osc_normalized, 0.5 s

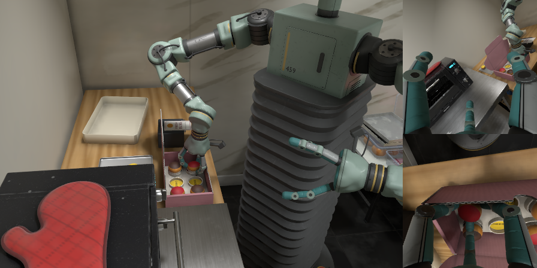R 321 -258 37, 0 -16 -99, 96 27 -4, 44, tips 0 -31 146, 26 15 146, -26 15 146. L 453 200 388, 34 -94 -7, -94 -33 -4, 142, tips 0 82 147, 71 -41 147, -71 -41 147. Base. Camera 1061 483 870, -60 -58 -55, -70 71 3

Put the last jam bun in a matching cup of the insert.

[0.000, 0.000, 0.000, 0.000, 0.000, 0.000, 0.32, 0.000, -0.034, 0.005, 0.036, 0.023, 0.006, -0.035, 0.023, 0.008, 0.000, 0.000, 0.000, 0.000, 0.000, 0.000, -1.00, 0.000, 0.000, 0.000, 0.000, 0.000, 0.000, 0.000, 0.000, 0.000, 0.000, 0.000, 0.000]
